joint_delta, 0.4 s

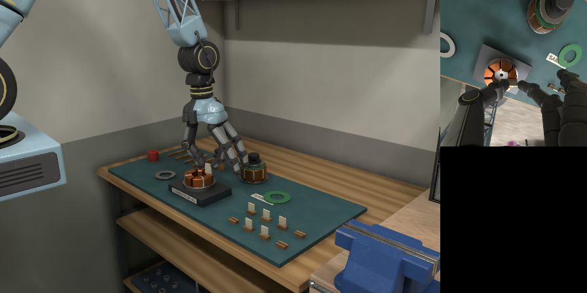R joints -9 31 -9 126 4 22 61, 578 -9 115, 2 -6 -100, 44 -90 6, 15, tips 0 -21 176, 30 95 176, 0 18 178, -30 95 176. Torso joints 588. Camera -25 -826 497, 59 74 -32, 78 -63 -3

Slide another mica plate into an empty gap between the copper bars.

R498513500502501480501485t500506498i500500500m500491497r500500500
